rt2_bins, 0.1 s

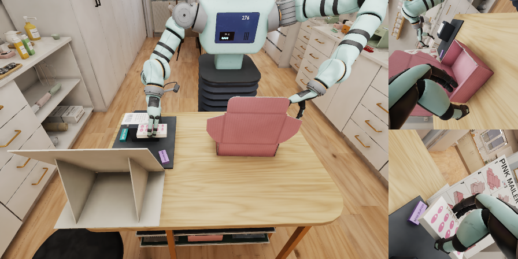R 535 -345 118, 9 -21 -97, 100 5 8, 53, tips 13 6 104, 18 71 105, 3 72 105. L 482 162 118, 24 -6 -97, -4 100 -7, 38, tips 13 -14 104, 18 -64 105, 3 -65 105. Base. Camera 1079 -216 565, -77 2 -64, 3 100 0

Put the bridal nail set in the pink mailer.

0 122 144 128 129 128 152 136 128 128 128 128 128 128 128 128 128 128 128 128 128 128 128 136 128 128 128 128 128 128 128 128 128 128 128 128
